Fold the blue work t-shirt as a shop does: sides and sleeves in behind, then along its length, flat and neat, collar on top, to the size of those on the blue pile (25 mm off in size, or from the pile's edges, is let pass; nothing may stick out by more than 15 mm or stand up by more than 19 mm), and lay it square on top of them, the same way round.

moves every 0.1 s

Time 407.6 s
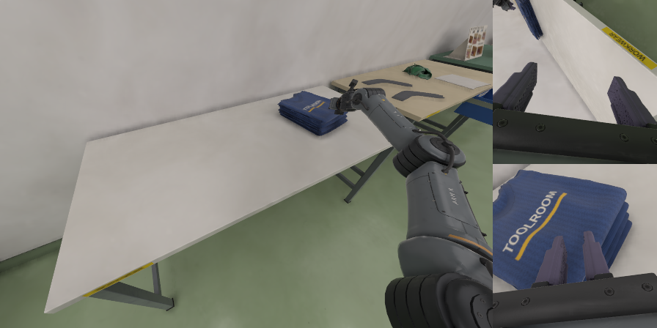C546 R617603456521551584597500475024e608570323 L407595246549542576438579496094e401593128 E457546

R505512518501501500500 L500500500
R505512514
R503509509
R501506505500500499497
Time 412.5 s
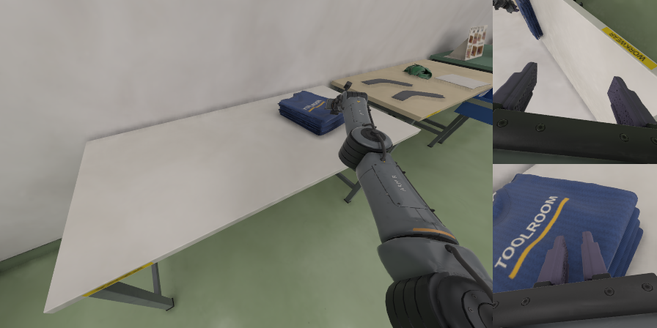C546 R617607464522548585597500474021e578572333 L407595246549542576438579496094e401593128 E457546

hold
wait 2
R500501500
R499503500499500500500
R499503500e528499495
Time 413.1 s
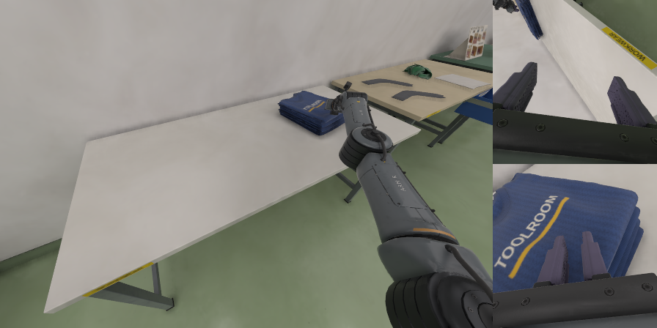C546 R617607464522549584597500474021e580572333 L407595246549542576438579496094e401593128 E457546

R499502499499500500500e535499492
R498501497499500500500
R499501493
R496500493
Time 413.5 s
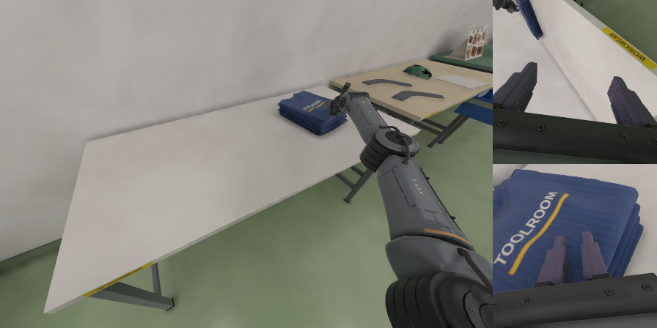C546 R616608463523550584597500474021e594572329 L407595246549542576438579497094e401593128 E457546

R496499493
R497499495
hold
R500499500
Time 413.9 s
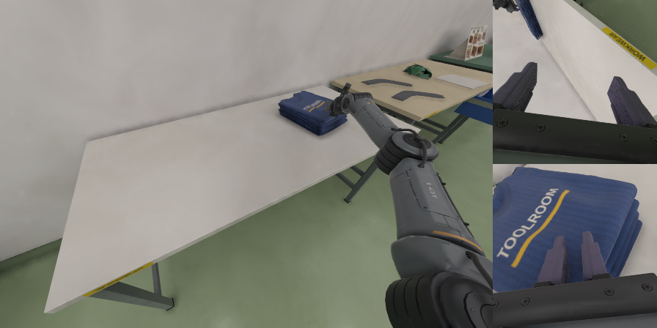C546 R615608460523550584597500474021e601571327 L407595246549542576438579496094e401593128 E457546

hold
hold
R500506500500499500500
R500512499
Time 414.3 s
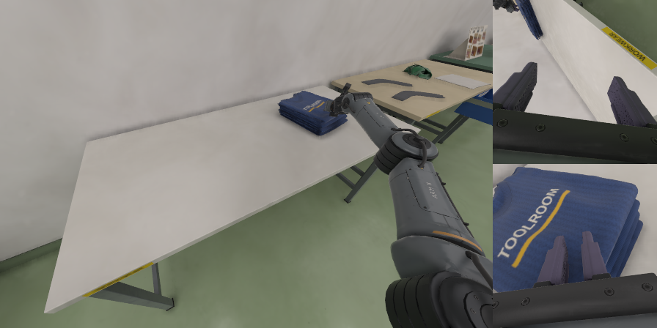C546 R615608461522550584597500475021e601572327 L407595246549542576438579497094e401593128 E457546

R500514499499499500500
R500514500
R500512500
R500509500
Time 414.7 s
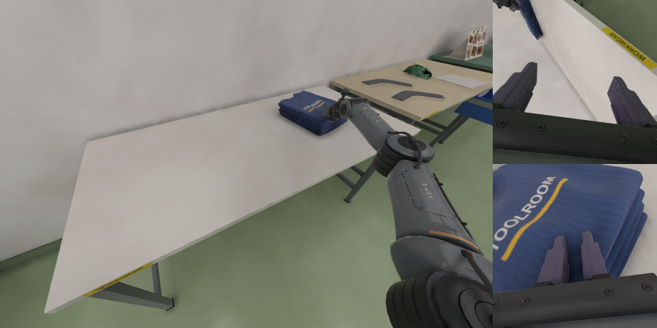C546 R615614460521550584597500476021e600574327 L407595246549542576438579496094e401593128 E457546

R500507500
R500506500
R500505499
hold
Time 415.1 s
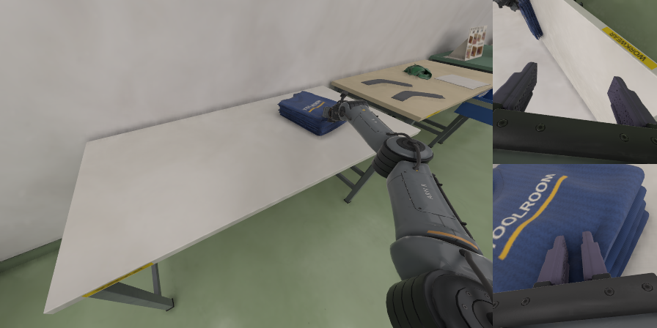C545 R615616461521550584597500476021e601575326 L407595246549542576438579497094e401593128 E457546

R500504499
hold
hold
R500504498
R500504496
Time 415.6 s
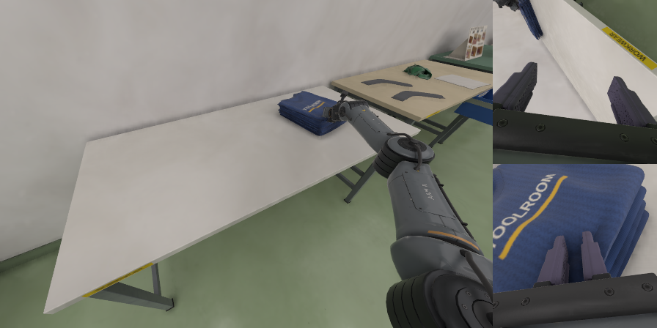C545 R615615460521550584597500476021e601575326 L407595246549542576438579497094e401593128 E457546

R500504495
R500505494
R500505493499500500500
R500504493
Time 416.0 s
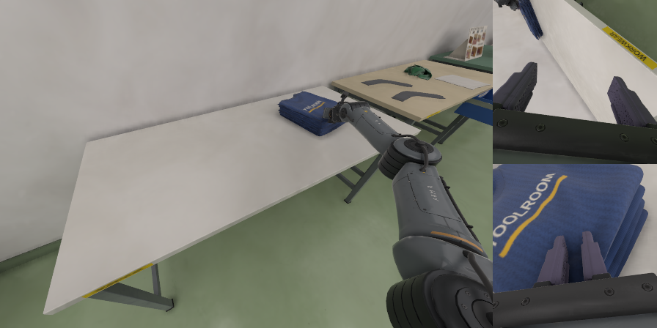C545 R615615459521549585597500476021e604575325 L407595246549542576438579497094e401593128 E457546

R500504493
R500505493
hold
hold
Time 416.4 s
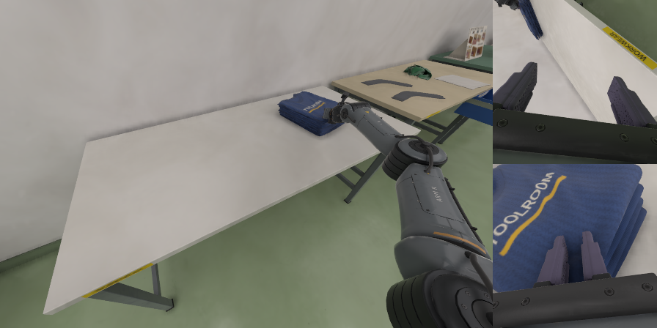C545 R615616458521549585597501476021e606574323 L407595246549542576438579497094e401593128 E457546

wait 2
R501504495
R502505494
R502505494
R503504494
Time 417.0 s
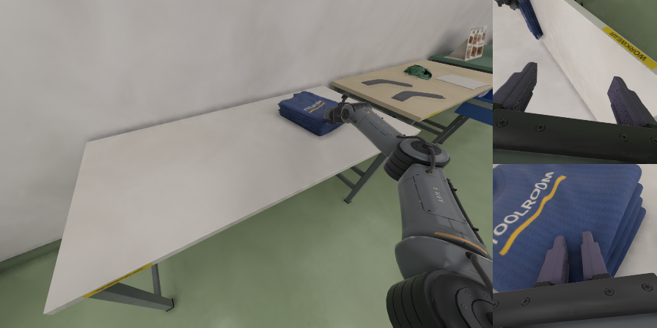C545 R615616457521549585597501476022e607574323 L407595246549542576438579497094e401593128 E457546

R503505494
R503505494
hold
hold
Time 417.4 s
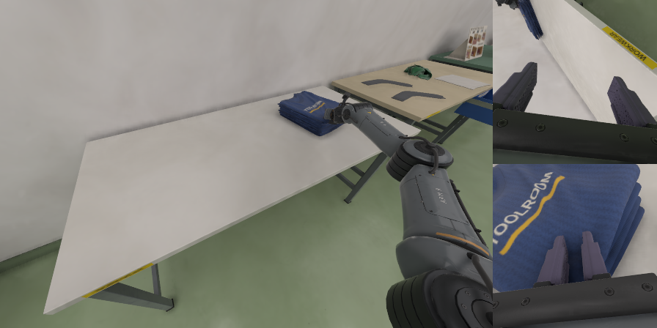C545 R616616457521549585597501476022e608574322 L407595246549542576438579497094e401593128 E457546

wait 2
R502504497
R501503498
R500502498
R500500498
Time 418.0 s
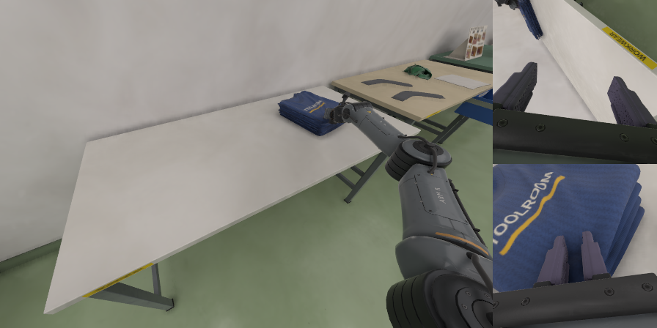C545 R615615457521549584597501476022e608574323 L407595246549542576438579497094e401593128 E457546

R501496499
R501492499
R500487499
R500482499
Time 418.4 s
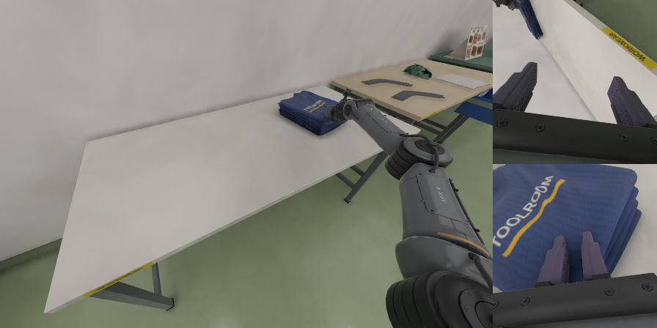C546 R616612457521550584597500476021e607573323 L407595246549542576438579496094e401593128 E457546

R500478498
R501476497
R501476495
R500478495
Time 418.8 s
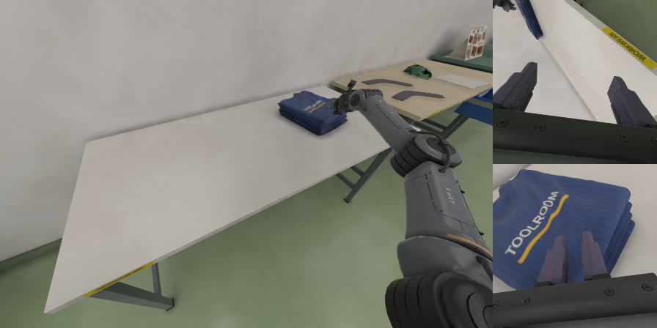C546 R616602455521550584597500476021e610570322 L407595246549542576438579497094e401593128 E457546

R500487497
hold
hold
hold
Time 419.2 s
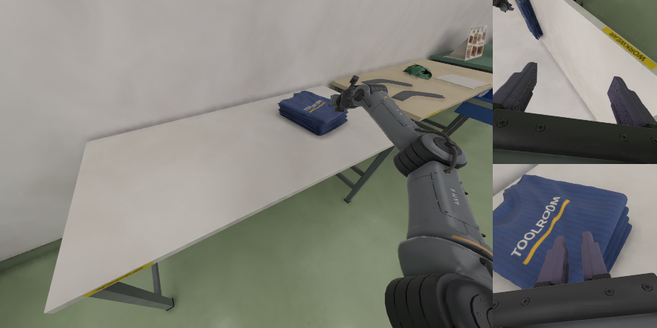C546 R616598455521550584597500476021e610570321 L407595246549542576438579496094e401593128 E457546

R499496497501499500505
R498491494502498500512
R498488491503498500500
R497487490504497499520
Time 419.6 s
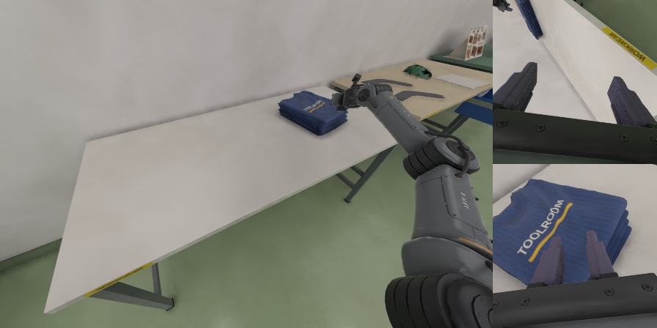C546 R615594452519547586598501478038e615570318 L407595246549542576438579497094e401593128 E457546

R497486489504496499500
R496484489505496500509
R496483488505496500500
R496482487505496499509
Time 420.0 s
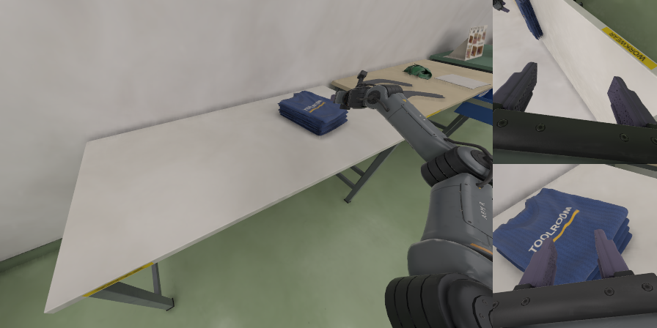C546 R613587446514541590599501484057e623571312 L407595246549542576438579497094e401593128 E457546

R496482487505496499500
R496483487505496499508
R496483488504495500500
R496483488504496500507
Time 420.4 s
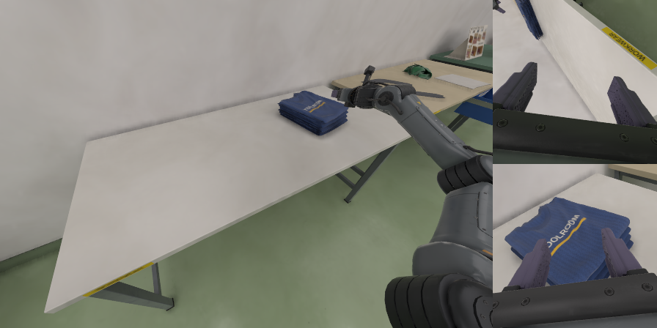C546 R611579441508534594600501491074e629572306 L407595246549542576438579496094e401593128 E457546

R497485489504496499500
R497486490504496499505
R498488492503497500500
R498490493503498500500e505505493
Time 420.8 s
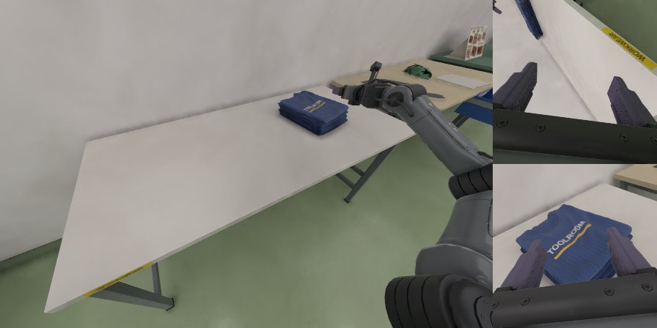C546 R610573436504529596600500495080e633573301 L407595246549542576438579496094e401593128 E457546

R499495496
R499498499
hold
hold
hold
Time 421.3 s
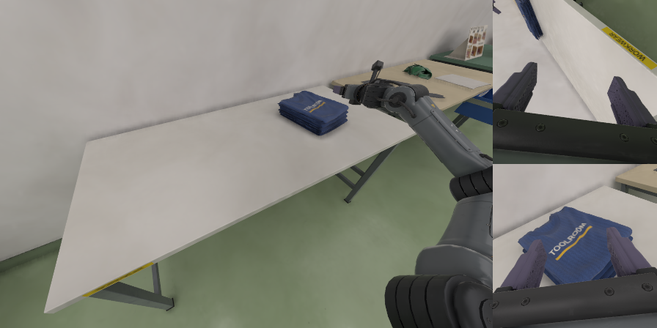C546 R610572436504528596600500496080e633574300 L407595246549542576438579497094e401593128 E457546

hold
R498501496501501503500
R495502492502503505500
R495503490503504507500
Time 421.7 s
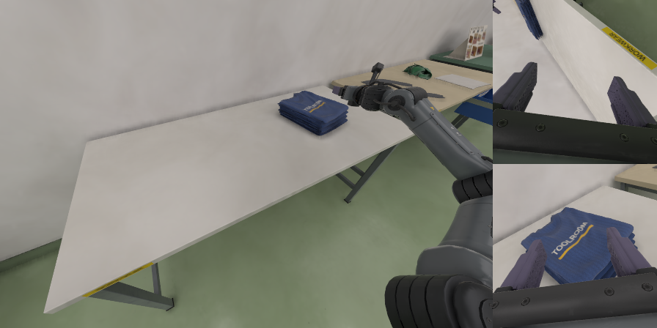C546 R609573434505526596600504494080e634574299 L407595246549542576438579497094e401593128 E457546

R494503490503504508503
R493503489503504508500
R493503488503505509500
R493504488504505510500
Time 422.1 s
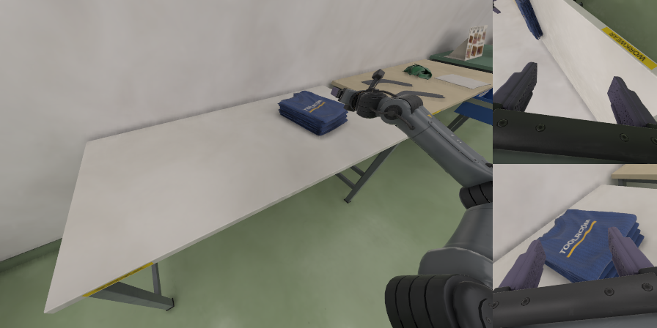C546 R605574428509522597597519487083e637575296 L407595246549542576438579497094e401593128 E457546

R492505488504506510500
R492506487504506510500
R491506487505506511503
R491508487505506511500e501505495
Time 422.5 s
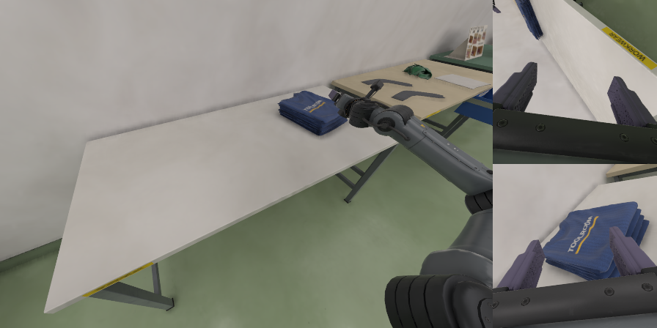C546 R602577423515517597591536480086e638577293 L407595246549542576438579496094e401593128 E457546

R491508487504507512500e500506498
R491508487505507512500
R491509488505507512503
R491511489505507513500
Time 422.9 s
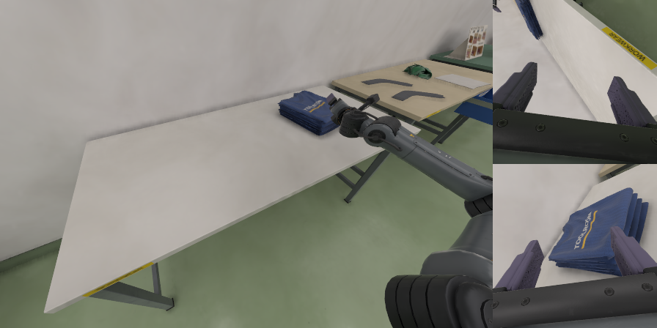C546 R598581417522514597580554474089e639578292 L407595246549542576438579496094e401593128 E457546

R490511489505507513500
R491511489505507513500
R491511490505507513503
R491513491505507513500
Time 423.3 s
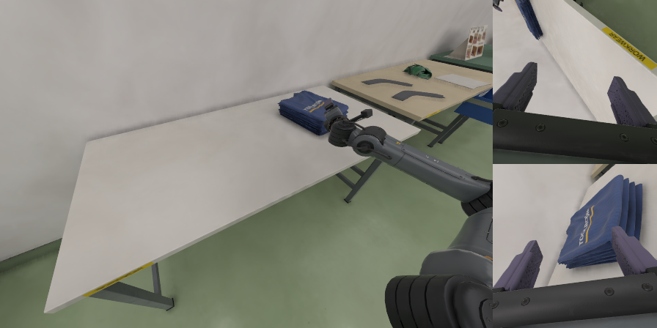C546 R594586412530511595564571471092e638578293 L407595246549542576438579496094e401593128 E457546

R491513492505507513500
R491512493505508513500
R491512494505507512500
R495507496503504507500
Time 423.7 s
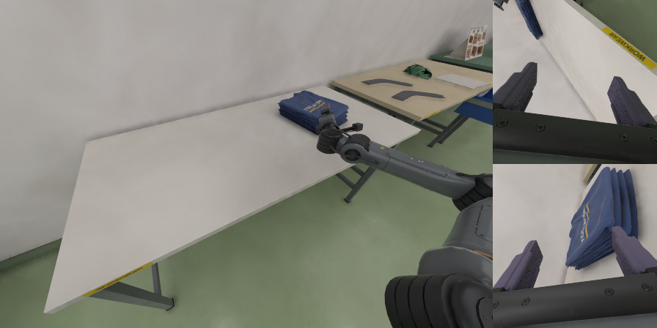C546 R590591409538511592547583471092e636577297 L407595246549542576438579496094e401593128 E457546

Re498494503
R501500500e499489502
Re499488502
hold
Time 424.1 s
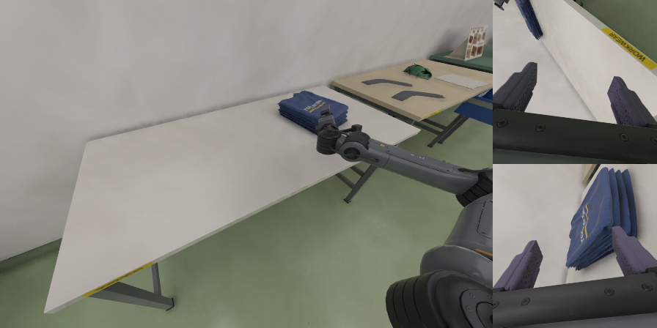C546 R590591409538510592547584471092e635574298 L407595246549542576438579497094e401593128 E457546

Re499492502
Re499489503
Re498489503
hold
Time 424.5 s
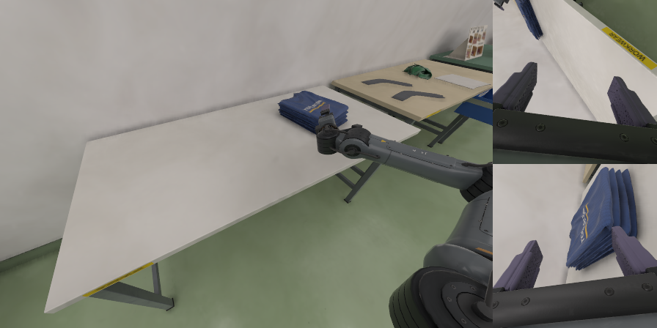C546 R590591409538510592547584471092e634569299 L407595246549542576438579497094e401593128 E457546

Re498491503
hold
Re497490503
Re497489504
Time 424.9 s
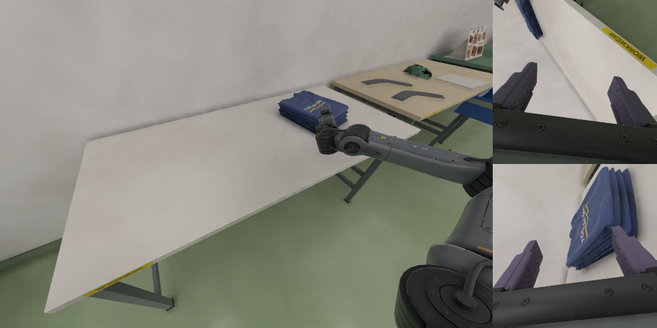C546 R590591409538510592547584471092e633566300 L407595246549542576438579496094e401593128 E457546

Re497490504
R500500500e497491503
Re496490503
Re496490504
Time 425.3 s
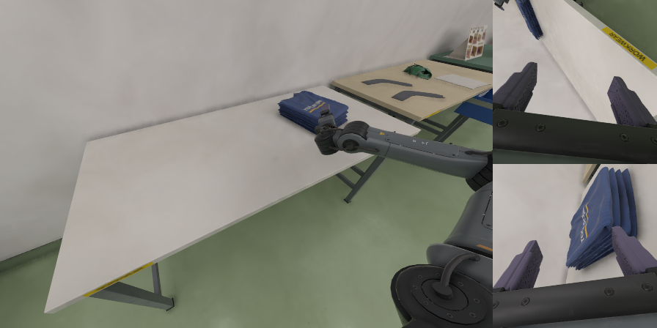C546 R590592409538510592547584471092e632561301 L407595246549542576438579497094e401593128 E457546

Re496491503
Re496491502
Re495489504
Re494488504
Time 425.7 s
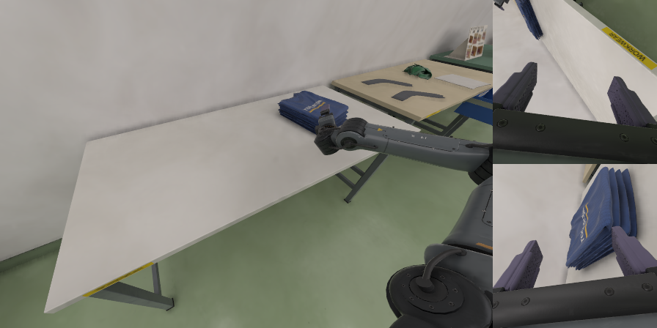C546 R590592409538510592547584471092e630557302 L407595246549542576438579496094e401593128 E457546

Re493487504
Re493488504
Re492487505
Re491486505
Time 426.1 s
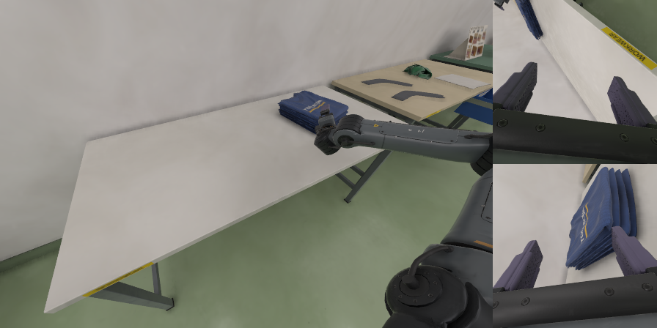C546 R590591409538510592547584471092e627551304 L407595246549542576438579496094e401593128 E457546

R499501500501501502500e492493506
R496507498503504507500e498519509
R493512495504506511500e502541512
R492513495504507512500e499548514
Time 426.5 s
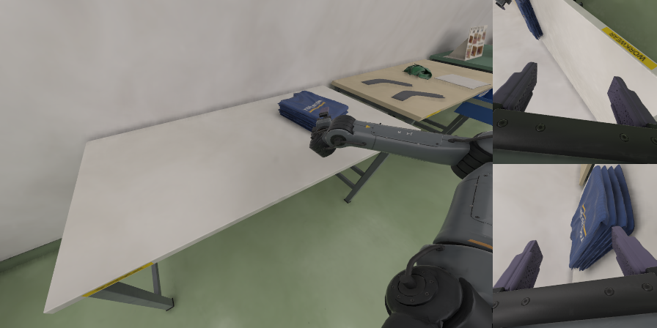C546 R588595408542511590534590472092e625557308 L407595246549542576438579496094e401593128 E457546

R492514496505507512500e494548514
R492515497505507511500
R492516498504506511500
R493515498504506510500e485544509
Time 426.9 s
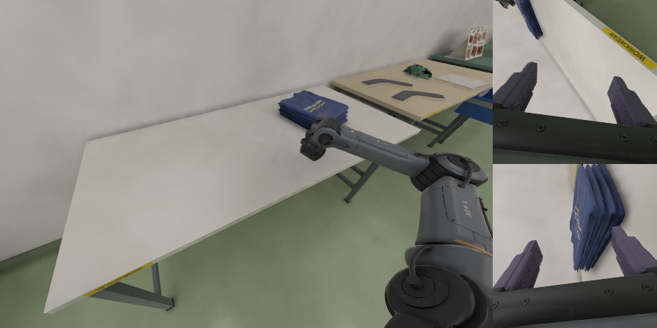C546 R584601407549513586516596476092e621577314 L407595246549542576438579496094e401593128 E457546

R494516498504506510500e486544505
R496517498504506510500e489538501
R496515498504506509500e493529499
R496514499504505508500e495518498
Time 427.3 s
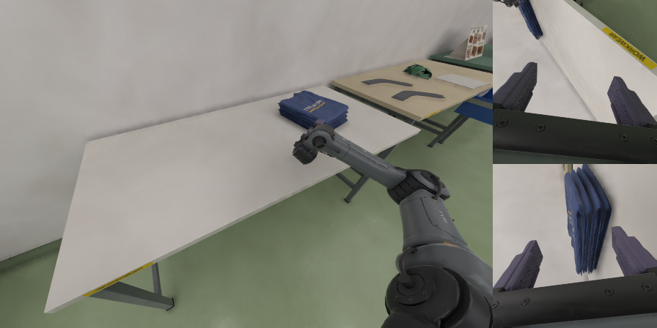C546 R582607406553516583501598481092e616593314 L407595246549542576438579496094e401593128 E457546

R496513500503504507500e497510499
R497511500503504506500e497508499
R497509499502503505500
R498505499501501503500
